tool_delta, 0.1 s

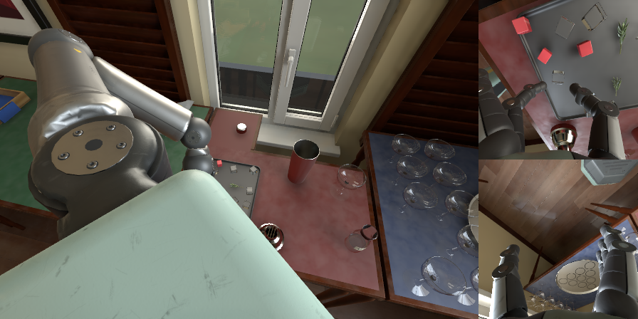R 626 397 -269, 0 100 0, -62 0 79, 126, tips 0 -75 145, 23 74 147, 0 74 147, -23 74 147. L -102 681 318, 0 100 0, 55 0 84, 37, tips 0 28 145, 23 -103 129, 0 -26 146, -23 -103 129. Base. Head 52 53. Camera 1479, 0 80 60, 100 0 0

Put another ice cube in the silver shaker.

R500500500 L502501526500500501492t500496500i500500500m500505500r500500500 B500500500
